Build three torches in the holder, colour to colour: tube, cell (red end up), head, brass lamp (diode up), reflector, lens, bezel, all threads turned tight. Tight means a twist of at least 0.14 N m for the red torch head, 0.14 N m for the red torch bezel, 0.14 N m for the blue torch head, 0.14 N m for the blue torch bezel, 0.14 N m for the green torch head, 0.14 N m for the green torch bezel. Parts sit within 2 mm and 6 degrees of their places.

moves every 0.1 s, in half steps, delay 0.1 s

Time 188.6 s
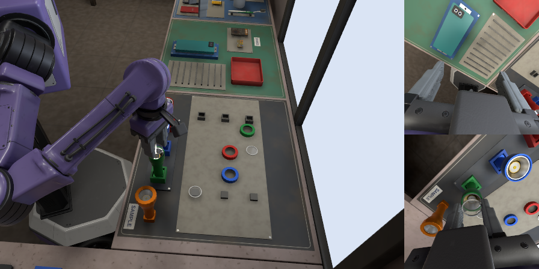C549 R478647367500600500554500584035e416620317 L501626507500600500535500406094e420549514

R499522502
R499516502
R500510500
hold
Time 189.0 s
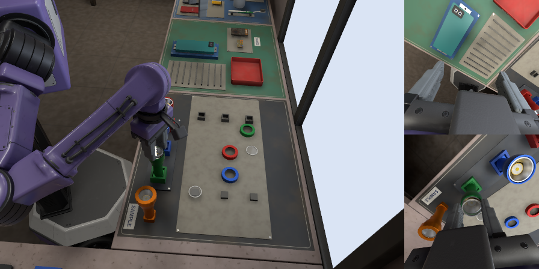C549 R478650368500600500554500584035e416621318 L501626507500600500535500406094e420549514

hold
hold
R500500500500500500514
hold
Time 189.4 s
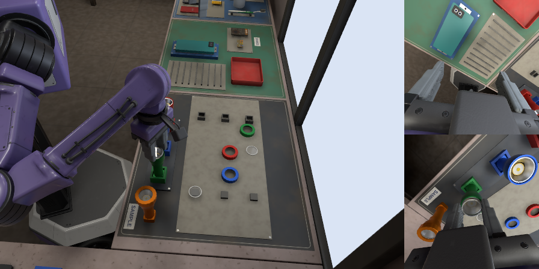C549 R478651368500600500554500584036e415622318 L501626507500600500535500406094e420549514

hold
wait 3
R506484497500500500503
R521470491
R554472477
